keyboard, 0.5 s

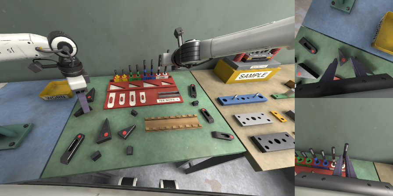R 110 282 519, -10 57 81, 99 0 12, 11. L -293 362 280, -17 98 -13, -60 0 80, 53. Base. Head 3 48. Camera 394, 0 74 67, 100 0 0

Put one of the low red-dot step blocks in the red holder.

R> f23 x11 L> f4 x47
